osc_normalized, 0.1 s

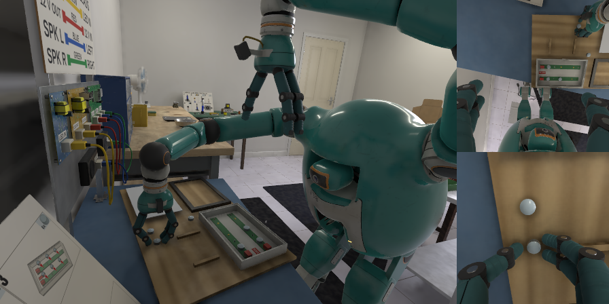R 609 -159 25, 0 0 -100, -100 -3 0, 24, tips 0 -21 146, 12 20 147, -12 20 146. L 437 45 381, 0 0 -100, 0 -100 0, 126, tips 0 75 145, 12 -74 147, -12 -74 147. Base. Camera 732 414 445, -48 -83 -28, -87 48 7

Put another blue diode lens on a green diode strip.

[0.000, 0.000, 0.000, 0.000, 0.000, 0.000, 0.80, 0.000, 0.000, 0.000, 0.000, 0.000, 0.000, 0.000, 0.000, 0.000, 0.000, 0.000, 0.000, 0.000, 0.000, 0.000, -1.00, 0.000, 0.000, 0.000, 0.000, 0.000, 0.000, 0.000, 0.000, 0.000, 0.000, 0.000, 0.000]
